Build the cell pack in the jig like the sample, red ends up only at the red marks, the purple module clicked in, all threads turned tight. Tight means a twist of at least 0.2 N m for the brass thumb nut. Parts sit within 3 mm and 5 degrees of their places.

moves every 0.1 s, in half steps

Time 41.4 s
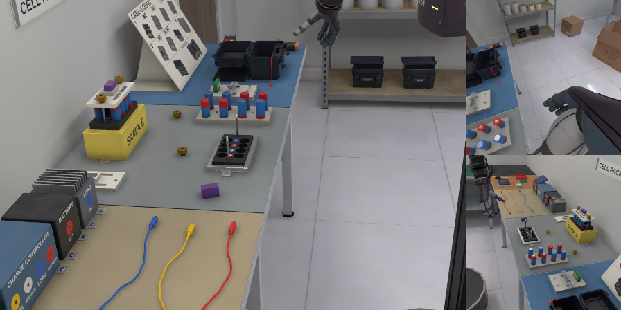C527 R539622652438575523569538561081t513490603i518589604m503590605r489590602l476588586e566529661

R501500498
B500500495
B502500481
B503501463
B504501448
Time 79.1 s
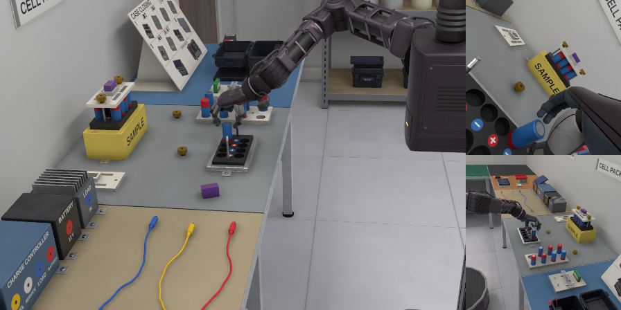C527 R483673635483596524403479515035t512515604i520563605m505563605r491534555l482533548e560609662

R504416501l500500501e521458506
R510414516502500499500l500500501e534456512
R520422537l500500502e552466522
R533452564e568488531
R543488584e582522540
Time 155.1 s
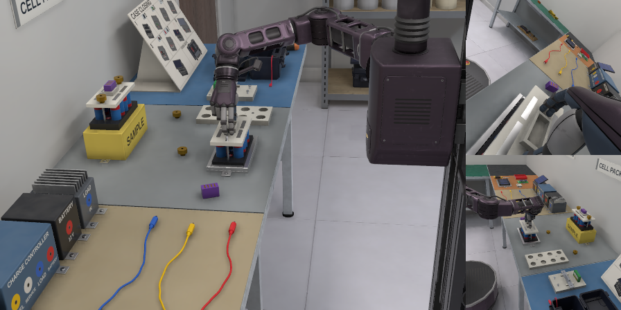C527 R486669623502600500483500402060t513504604i520575605m505578605r491534552l481533547e550618657

R499464489501512502500m500498500r500499503l501500503
R498470485500526506500m500496500
R498480479500534508500m500496500
R497488476500538508500r500500501
R494496471500540508500
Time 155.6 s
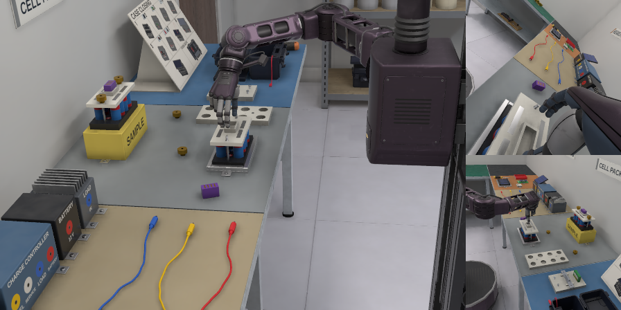C527 R485664620499600500466500406057t513505604i520574605m506575605r491533555l482533550e555616659

R494500471500540508500m500499500
R494500471500540508500e522492505
R494500471500540508500e519492506
R495500469497540510500e515496505
R495502469495540509500e508498500
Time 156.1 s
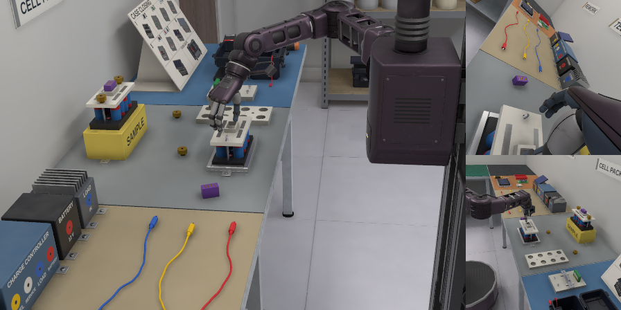C527 R483664613491600502434495425057t513505604i520574605m506574605r492533555l482533550e560615660

R494502471495542509500
R494502471495542509500
R495500469495540509500
R495502469496540507500
R492502470496540505500
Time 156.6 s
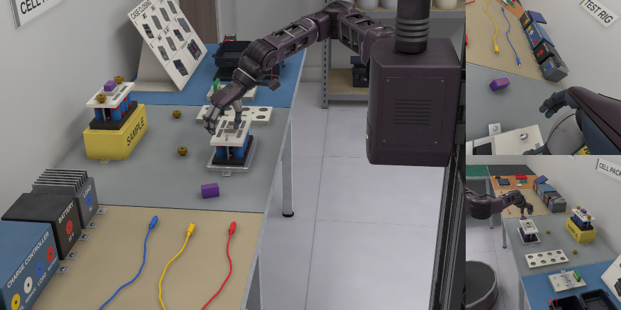C527 R482664606485599502414488451057t513505604i520574605m506574605r492533555l482533550e559615660

R492502470495540503500
R492500470493540502500
R492500470493542502500
R492502470493542502500
R492502470493542502500
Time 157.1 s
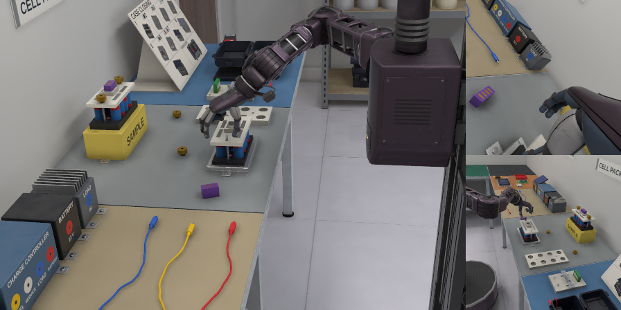C527 R480665599484599502403484484057t513505604i520574605m506574605r492533555l482533550e550617657

R492502470493542502500e447506475
R492500470493542502500e442502470
R493500469493540502500e441492467
R493502467492540500500
R493502467492540500500
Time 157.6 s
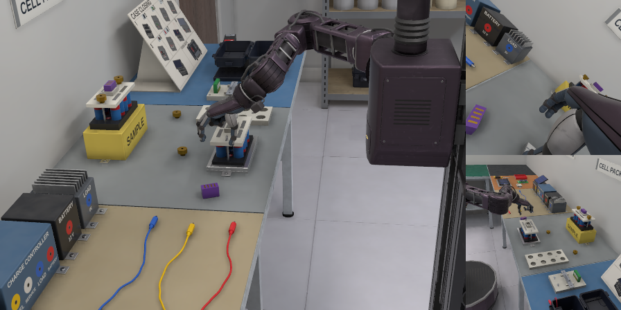C527 R478665593483599502403483519057t513505604i520574605m506574605r492533555l482533550e536617649

R493504469494540500500e425376429
R494498473496540501500e431364412
R493498475494542498500e443392407
R494500473495542496500e452428412
R492500472495542494500e459448416
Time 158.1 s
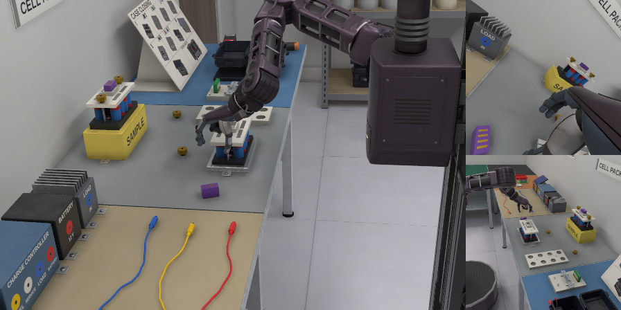C527 R476666586485599502415486551057t513505604i520574605m506574605r492533555l482533550e520593629

R492500470494540494500e466462421
R492500470494540494500e472470429
R494502471494540494500e474480434
R494504473496540493500e478486437
R494508473496540493500e479492437
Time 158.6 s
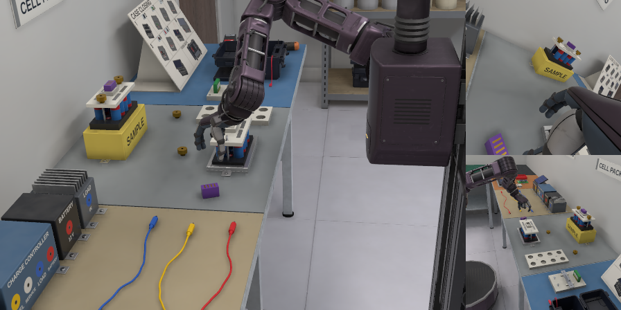C527 R474666580490599501434492575057t513505604i520574605m506574605r492533555l482533550e513586612

R492510472496540493500e480496435
R494514473496540493500e481500438
R494518477498540493500e482506442
R497522482498540493500e484514451
R498522487497538495500e486516458
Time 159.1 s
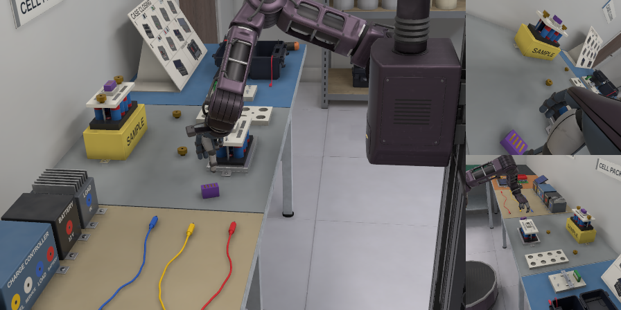C527 R473670574497600501463498593057t513505604i520574605m506574605r492533555l482533550e508586598

R499526491497528495500e489516467
R500528494499518498500e491514474
R501520496
hold
hold
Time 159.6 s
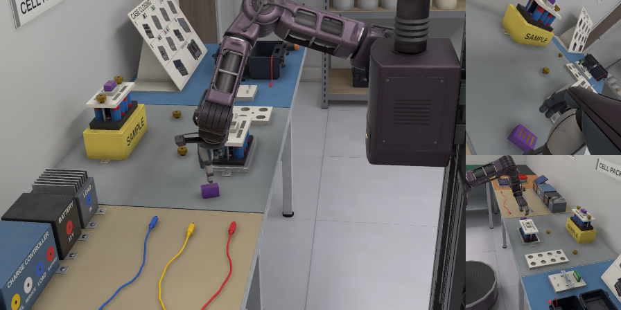C527 R472675573499600500480500598057t513505604i520574605m506574605r492533555l482533550e507589592

hold
R502502501t500511500i500494500m500489500
R502506501
R502510501500498500500t500505500m500495500
R502510499t500503500i500495500m500497500
R502510499501498498500t500502500i500495500
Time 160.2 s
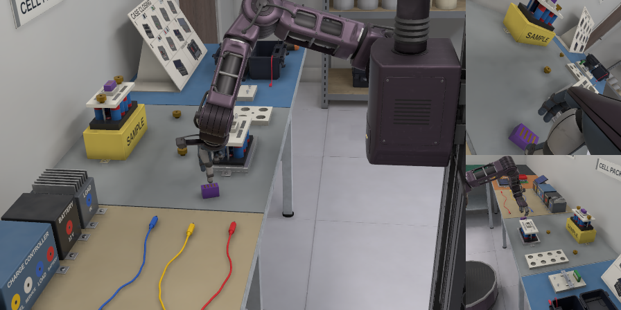C527 R472677573499600500479500598041t513513605i520567605m506565606r492533555l482533550e506590593

R502510499t500506499i500497500m500495499
R502510501502498501500t500502500i500498500m500499500
R502510501t501509499i500495500m500495499r500500499l500500499
R502510501500498500500t500499500i500499500m500501500r500501500l500499500
R502512499t500498500
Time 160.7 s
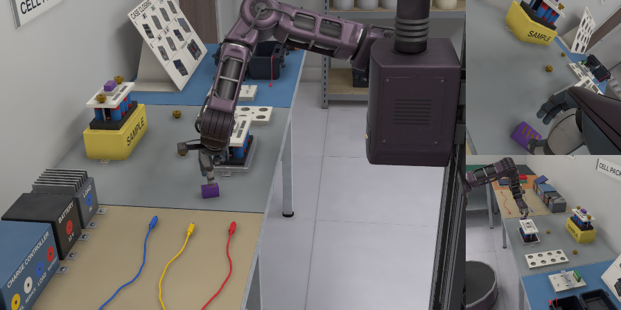C527 R473680573500600500478500598028t513520604i520561605m506560605r492534555l482533549e506592592

R502514499500498500500r500500501l500500501
R502518499
R502524499
R500526500
R500518500
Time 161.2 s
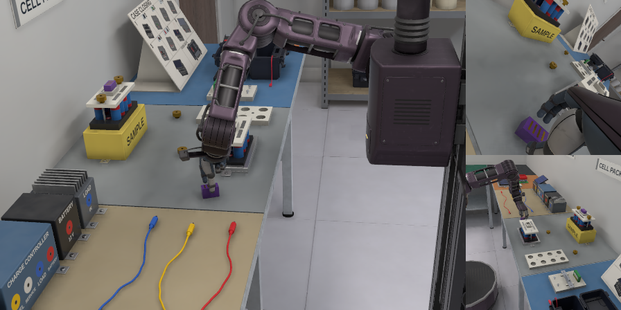C527 R473685574500600500477500597035t513516604i520563605m506563605r492534556l482533550e504596592

hold
R502500499
hold
hold
Rt500505500i500495500m500495500
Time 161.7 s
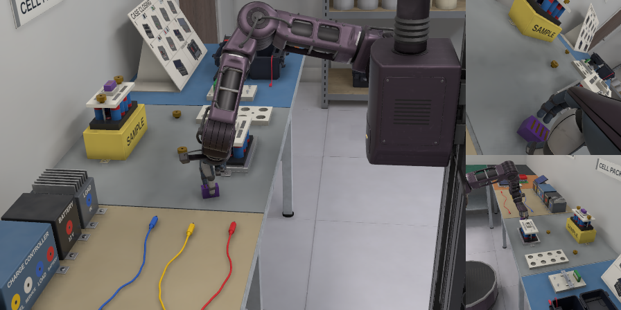C527 R473686574500600500477500597035t513516604i520563605m506563605r492534556l482533550e504596592

hold
Rt500505500
Rt500504500i500495500m500495500
Rt500504500i500495500m500495500
hold
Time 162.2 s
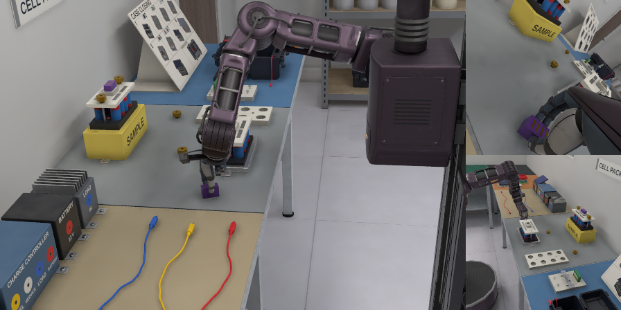C527 R473686574500600500477500597020t513523604i520555605m506555605r492534556l482533550e504596592

Rt500504500i500495500m500495500
Rt500499500i500495500m500495500
Rt499500500i500499500m499500500
Rt502518494i499493497m499493496r500500498l500500499
Rt504536483i497485493m499486492l501500498
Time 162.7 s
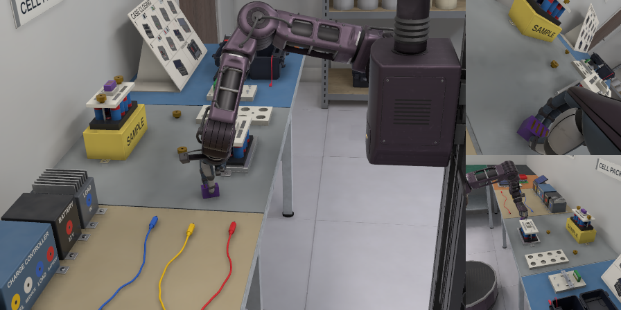C527 R473686574500600500477500597016t513524604i520552605m505552605r492534555l482533550e504596592

Rt507545472i496478489m499479487r500500497
R501486498500498500500t507542473m499479488l501500498
R501462498500494500500i497477489m498478488r500500498l501500498
R502440499500486500500r500500498e517448512
R504428501500474500500i495477489r500500498l500500498
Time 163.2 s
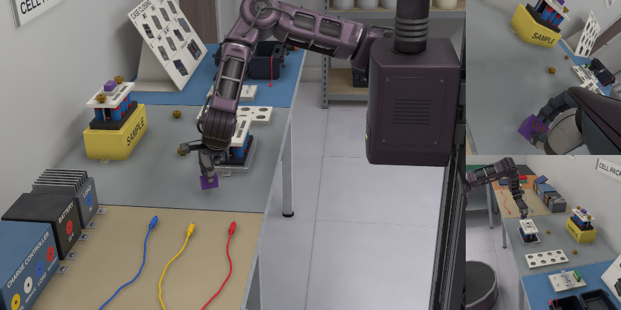C527 R473678574500600500471500596013t513527604i518553605m506552605r492533552l483533547e506592593

R506424508500464500500
R507426519500460500500t506541474m498478487r500500498l500500498
R510434535500460500500
R514446550500460500500r500500498l500501498
R517460562500460500500e552458576
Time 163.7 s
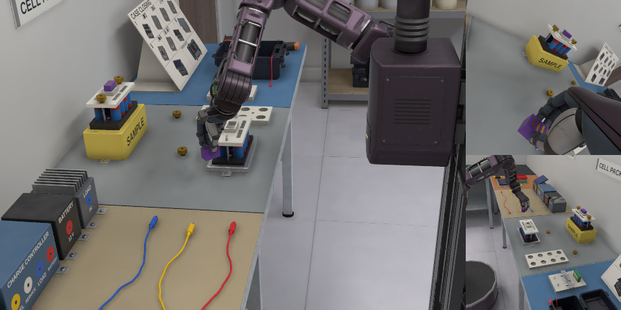C527 R475663582500600500441500581013t513526604i520553605m504552605r492533549l482533544e515577605

R521472569500460500500
R522482572501462498500r500501499l500501499e557490593
R521488573501462498500e562518613
R520492573502460501500e569538624
R521492573502460501500e581552625
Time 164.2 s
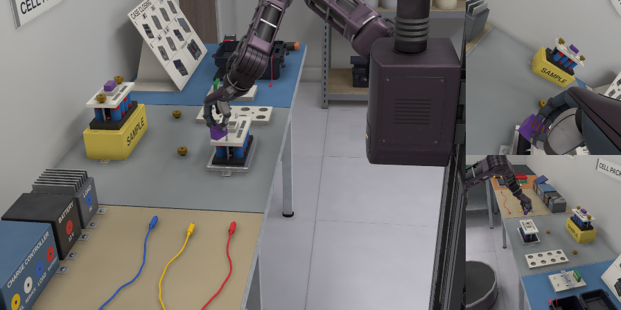C527 R479659600500600500418500557013t513526604i520553605m504552605r492534548l482535543e530577630

R521492573500460500500t505540474r499501499e592562616
R522490572500460500500e600568604
R521490573500460500500e607574593
R521490573502460501500e606576576
R517500566502466501500e593574558
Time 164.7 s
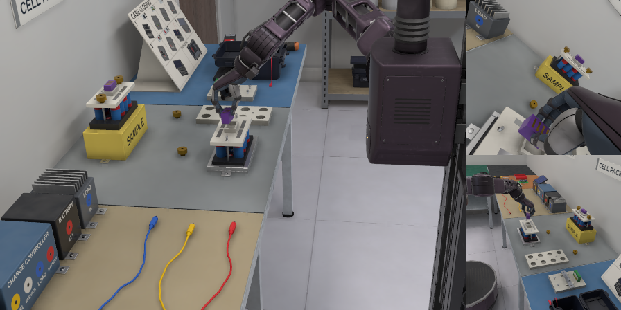C527 R484657618500600500404500527013t512527603i520553605m504552605r491535547l482535543e554593654

R515516548500476500500e563562534
R508522528500486500500e538544520
hold
R500504500502498501500
hold
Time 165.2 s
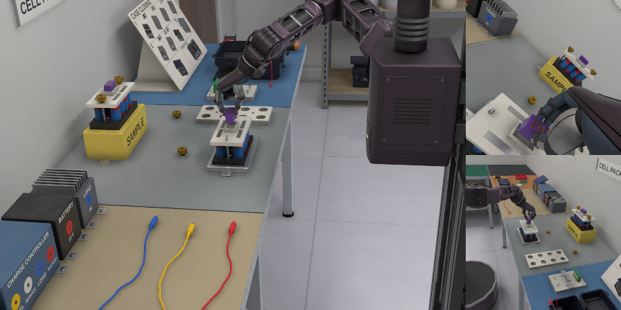C527 R486660623500600500402500518013t512527603i520553605m504552605r491535547l482535543e562602659

hold
R502508499499496504500
R502514501496494505500
R502514501e511526505
R501508498499498502500
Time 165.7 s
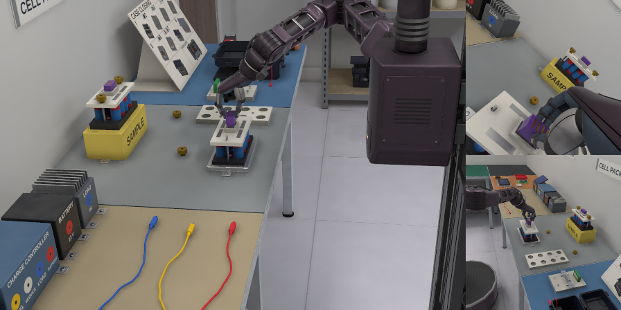C527 R486662623498600499401498515013t512527603i520553605m504552605r491535547l482535543e564605660

R501506498
R501506496
R501510498e503514503
R501510498e503516503
R501508498
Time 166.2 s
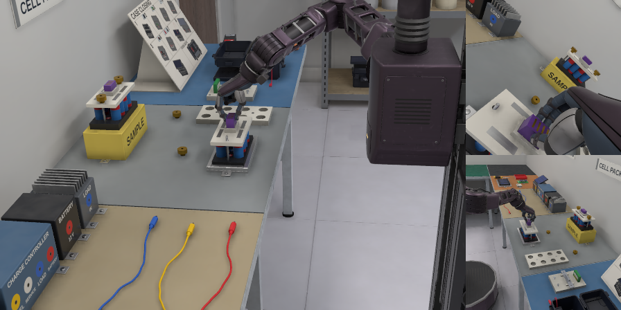C527 R486664623497600499401497515013t512527603i520553605m504552605r491535547l482535543e564608660

hold
hold
R501510498
R501516498
R501522498
R500526500
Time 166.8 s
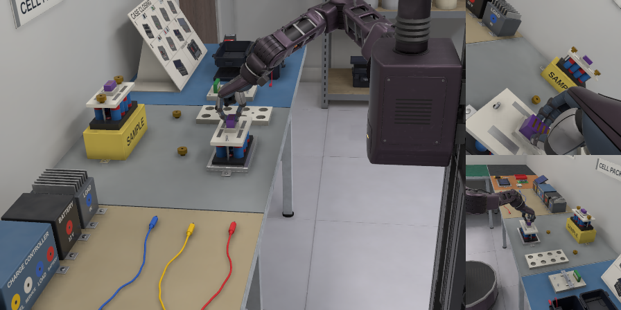C527 R486665623496600499401496515013t512527603i520552605m504552605r491535547l482535543e564608660

R500528500
R500530500t507541474r500501499
R499530502
R499528502
R500512500
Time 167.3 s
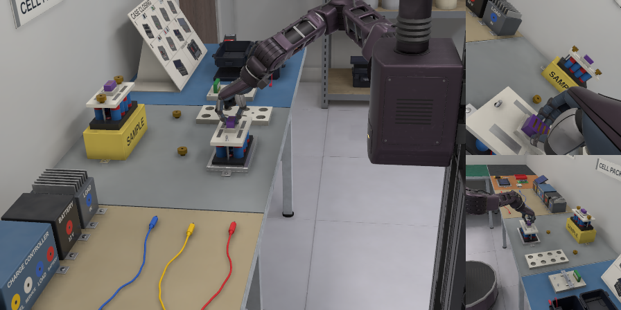C527 R486667623496600499401496514013t512526603i520552605m504552604r491536547l482535543e563609660

R501504498
R500498500
R501494498
R501494498
hold
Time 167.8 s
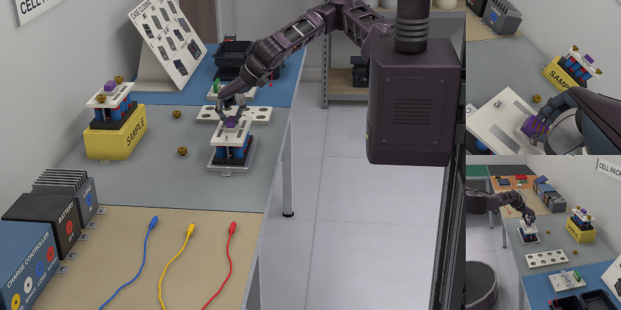C527 R486666623497600499401497515013t512526603i520552605m504552604r491536547l482535543e564609660

R501498498
R501502498
hold
hold
R501500498
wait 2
Rt503524491i498488496m500488495
Rt500499500i500499500m500499500
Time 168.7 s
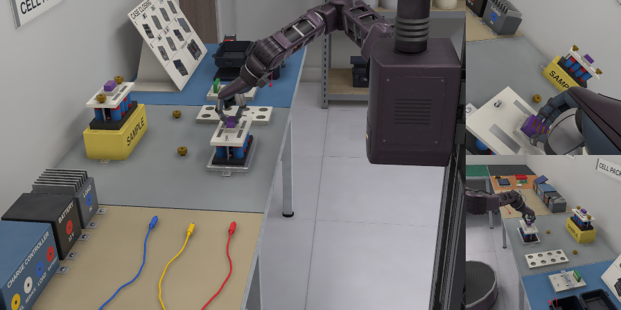C527 R486666623497600499401497515014t512526603i520552605m504552605r491536547l482535543e564609660

Rt500498500i500502500m500502500
Rt500497500i500504500m500504500
Rt500492500i500509500m500509500r500500501l500500501
Rt500492500i500509500m500509500r500498505l500499503
Rt500494500i500505500m501505500r500499504
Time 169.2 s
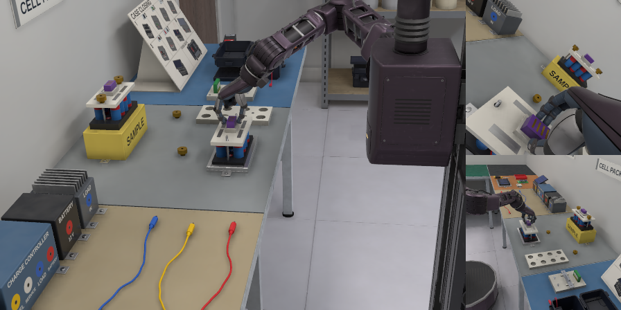C527 R486666623497600499401497515026t512520604i520559605m505558605r491536547l482535544e564609660

Rt500499500r500498504l501499505
R501492498r500500504
R501476498l501499503
R501464498
R501460498r500500502l500500501
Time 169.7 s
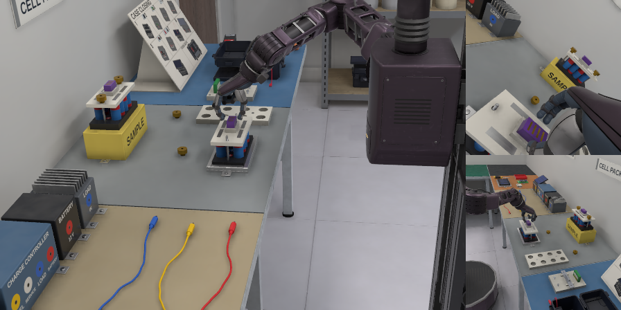C527 R486663623497600499401497515032t512517604i520562605m505562605r492534554l482533549e564608661

R501470498
hold
hold
hold
hold
hold
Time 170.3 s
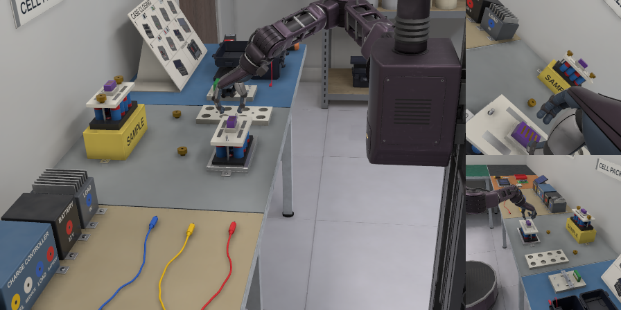C527 R486659623497600499401497515032t512517604i520562605m505562605r492534555l482533550e565607661

B500497503
B498490512
B495479526
B493468539
B491459550
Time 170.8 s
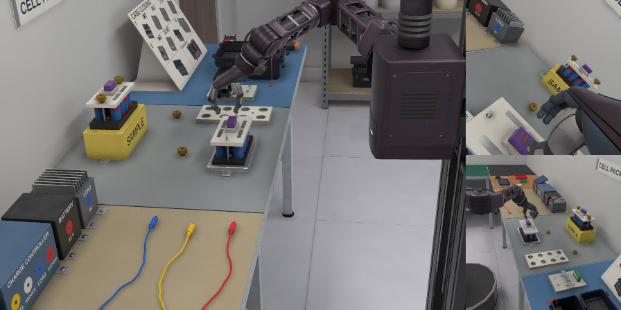C527 R483659624497600499400497506032t512517604i520562605m505562605r492534555l482533550e560607666

B490451559
B490446565
B490442570
B489442571
B489443569
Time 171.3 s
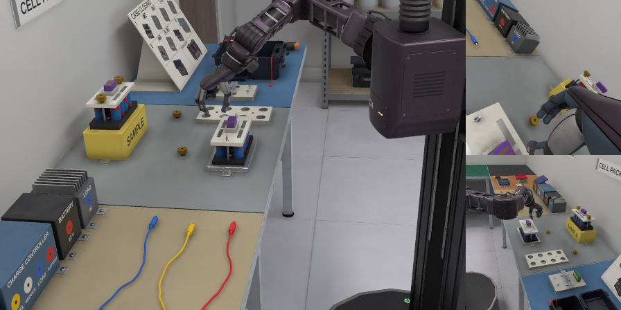C527 R475659624498600498402497481032t512517604i520562605m505562605r492534555l482533550e539607683

B490447564
R499498496 B491454556
B493461547
B494471535
B496482523
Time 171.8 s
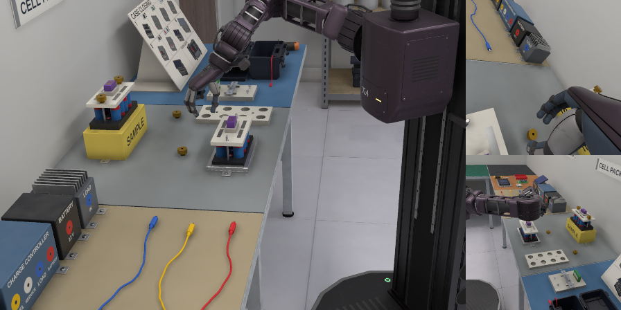C527 R469659623498600498407497464032t512517604i520562605m505562605r492534555l482533550e520607693

B498493510
hold
hold
hold
hold
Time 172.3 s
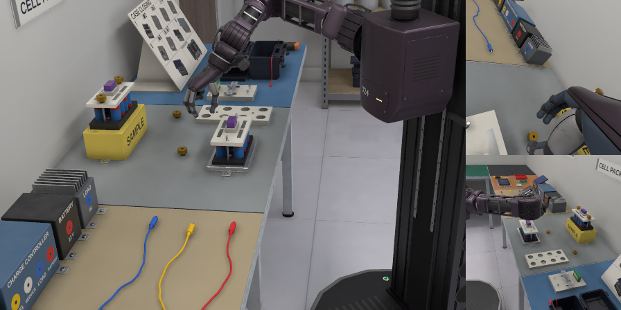C527 R469659622498600498407497463032t512517604i520562605m505562605r492534555l482533550e518607694

hold
hold
hold
R488512505500490500500
R474524511502478501500
R462534516502470499500
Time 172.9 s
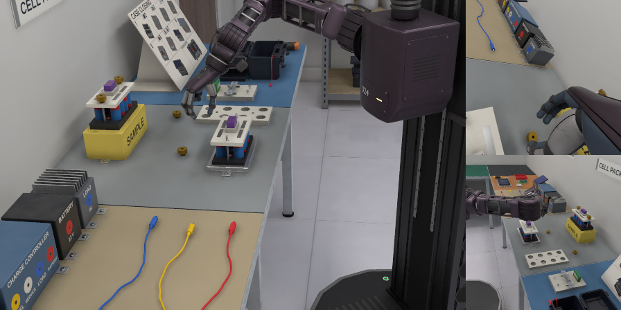C527 R466661623498600498410497457032t512517604i520562605m505562605r492534555l482533550e519608694

R458538514502466499500
R458538514502464499500
R459538517502464501500
R459538517502466501500
R460540515502468501500
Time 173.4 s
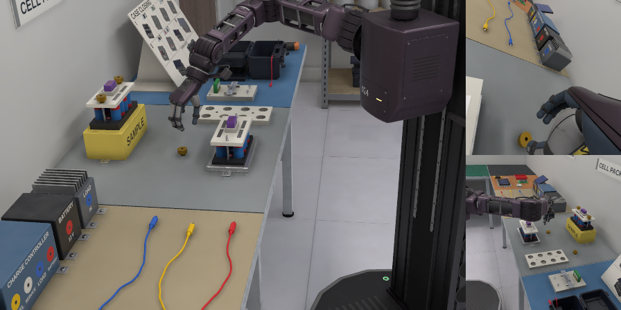C527 R457670627500600499424499435032t512517604i520562605m505562605r492534555l482533550e516610692

R470540510502474501500
R483538507502482501500
R495526503
hold
hold
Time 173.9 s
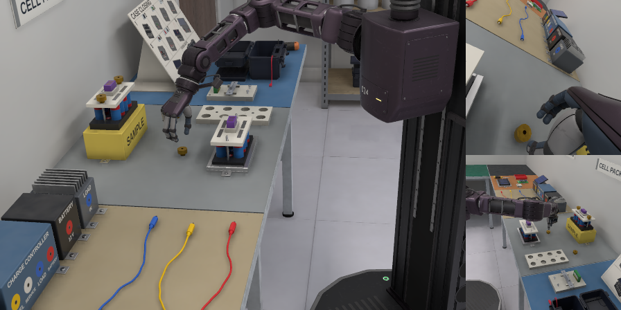C527 R451678629500600500435500424032t512517604i520562605m505562605r492534555l482533550e513612689

hold
R502514494t500495500i500505500m500506500
R501530490e489504488
R502540488e486506485
R500536492e490514491
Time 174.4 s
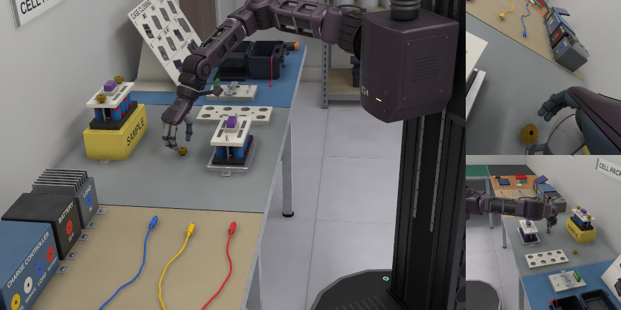C527 R451684628500600500435500424042t512513604i520566605m506567605r492534555l482533550e511613687

R503532497
R502528499
R502516499
hold
hold
hold
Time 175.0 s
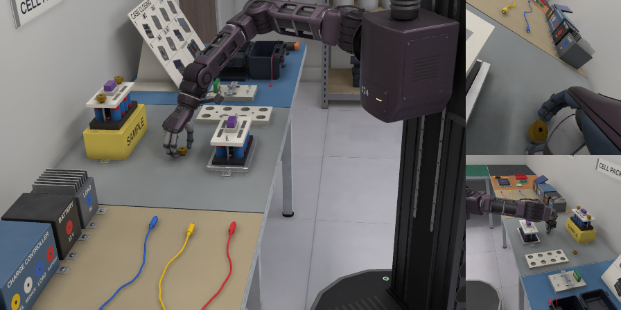C527 R452688628500600500435500424042t512512604i520567605m506567605r492534555l482533550e510615686

R502498499498500499500t500505500i500495500m500495500
hold
hold
Rt500504500i500495500m500495500
Ri500495500
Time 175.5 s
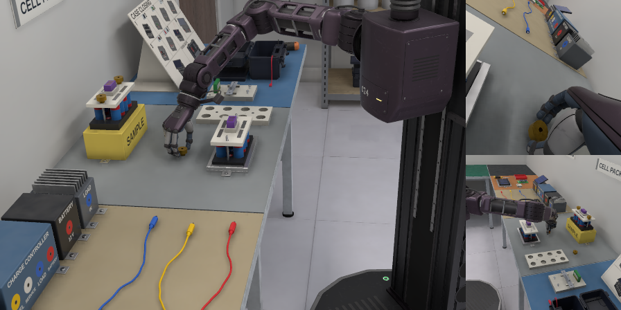C527 R452688628500600500435500424031t512518604i520560605m505561605r492534555l482533550e510616686

Rt500503500i500495500m500496500
Rt500503500i500495500m500496500
Rt500503500i500495500m500496500
Rt500498500i500495500m500496500
Ri501500500m500496500
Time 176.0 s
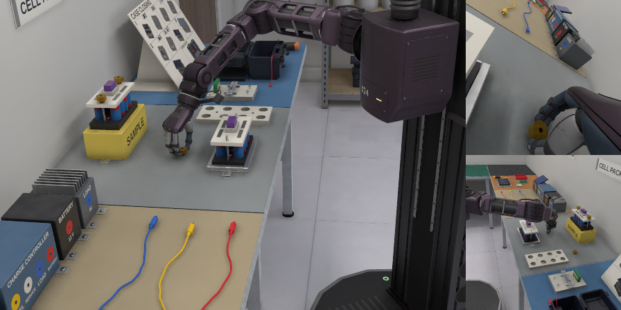C527 R452688628500600500435500424024t512518604i520554606m505555605r492534555l482533550e510616686

Rm500496500
Rm500495500
Ri500501500m500495500
Rt501507499i499496499m500498499r500500499
Rt501514498i499493498m499497498r500500497l500500498
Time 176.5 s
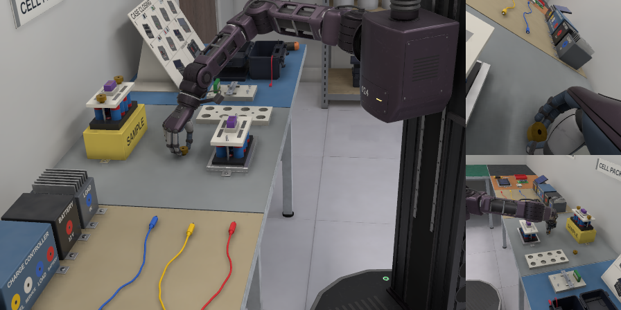C527 R452688628500600500435500424023t513517604i520554605m506552605r492534555l482533550e510616686

Rt501512498m500499498l501500498
R501488498500498500500m500496498
R502470499500494500500t500511498i499494499m500494498r500500498l501500498
R505452497502484501500t500513497i499493498m499492497r500500498
R510444495502472501500t500514497r500500498l500500498
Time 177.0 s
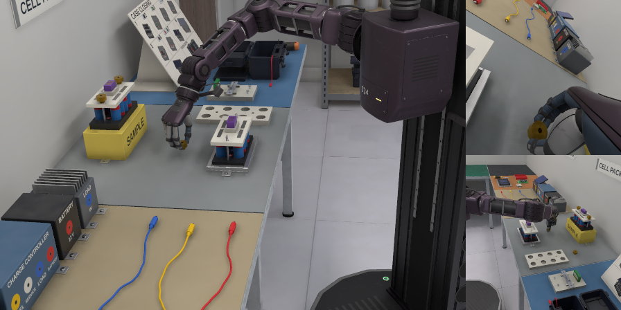C527 R452682628500600500441500420020t512519604i520552605m505552605r492534551l483533547e511615687

R516444488500464500500t501515497i498493498r500500498l500500498
R522446484498460499500t501517496i498492498m500492497r500500498
R527452481500458500500t502519495i498491497m500491496r500500498l500500498
R532456476500458500500t501520494i499490497m500490496r500501498
R537464474500458500500l500501498
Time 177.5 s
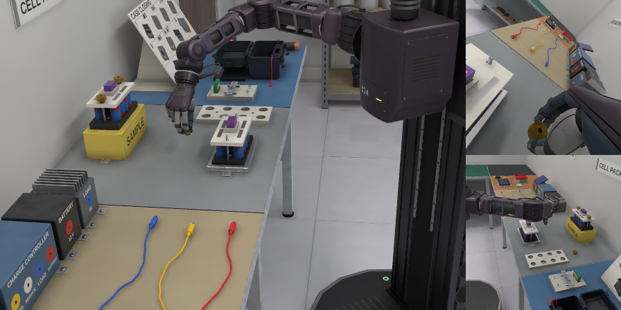C527 R458671624500600500471500404019t512520604i520552605m505552605r492534549l482533544e512613688

R542470471500458500500
R545476470500460500500
R545478468500460500500r500501499l500501499
R545480468500460500500
R547480468500458500500e491490489
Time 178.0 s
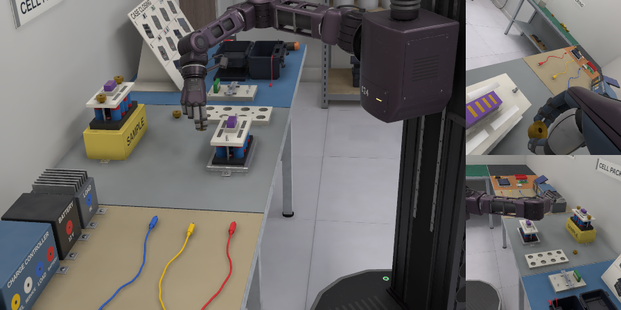C527 R468665616499600500505500400019t512520604i521552605m505552605r492535547l482535543e510612687

R547480468501460498500
R545480468501460498500
R545482468500460500500
R545482468500458500500
R542490471500464500500
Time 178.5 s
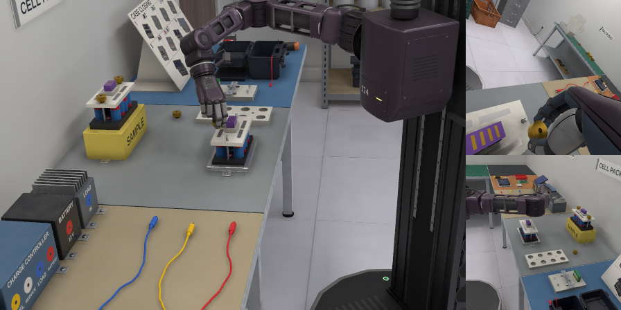C527 R479661609500600500539500408019t512520604i521552605m505552605r492535547l482535542e507611683

R532506476500472500500
R521516486500484500500
R511512493
R505502497
hold
R502498499
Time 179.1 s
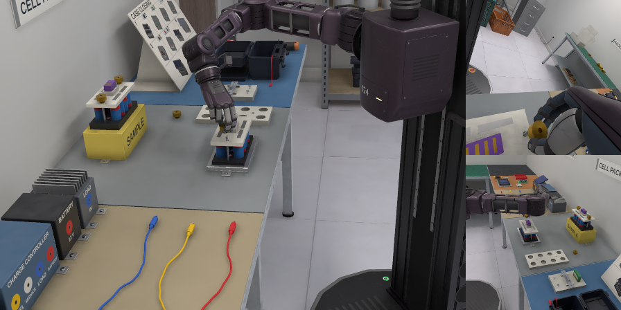C527 R483663607500600500548500412019t512520604i521552605m505552605r492535547l482535542e505611680

R502500499
R506506495501500498500
R508510494501500496500t502519494i497490496r499501500
R508508494
R505506497t501513497i498493497m500493497
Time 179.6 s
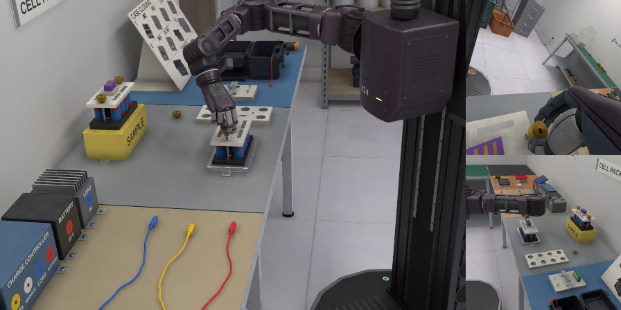C527 R484664606501600500548499412019t512520604i519552605m505552605r491536547l482535542e505612680

R502506499
R502508499502500501500
R501510498i499493498
R501510498e499498498
R501508498e499496498
